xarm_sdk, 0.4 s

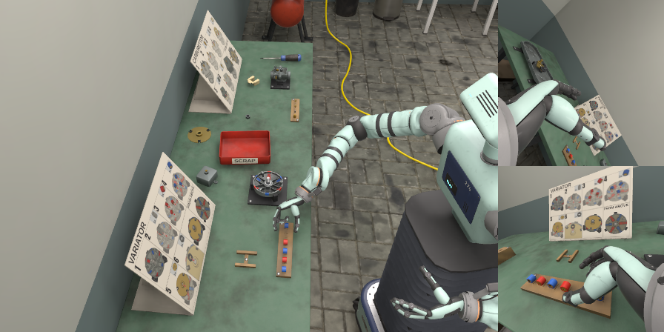R 597 -96 49, 22 80 -55, 96 -26 0, 35, tips 13 6 104, 13 72 105, 5 36 62. L 408 316 347, 57 -81 15, -81 -53 26, 81, tips 13 10 103, 18 -89 104, 3 -89 105. Base. Camera 824 763 1290, -9 -68 -73, -99 16 -3
right.set_servo_cartesian([596.5, -95.7, 48.5, 179.6, -56.5, 75.0])
right.set_gripper_position(371)
right.move_thumb(12.6, 6.3, 104.5)
right.move_index(12.9, 71.8, 105.2)
right.move_middle(4.8, 36.4, 62.4)
left.set_servo_cartesian([408.2, 315.9, 347.2, 60.4, -72.8, 64.0])
left.set_gripper_position(850)
left.move_thumb(12.7, 10.3, 103.3)
left.move_index(17.8, -89.0, 104.3)
left.move_middle(3.4, -89.5, 105.3)
base.move(0.0, 0.0, 0.0)

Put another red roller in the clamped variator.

right.set_servo_cartesian([596.3, -94.6, 45.0, 179.5, -56.9, 75.1])
right.set_gripper_position(374)
right.move_thumb(12.7, 6.0, 104.5)
right.move_index(13.2, 72.5, 105.4)
right.move_middle(4.7, 36.4, 61.8)
left.set_servo_cartesian([408.2, 315.8, 347.2, 60.2, -72.7, 64.2])
base.move(-0.1, 0.2, 0.0)
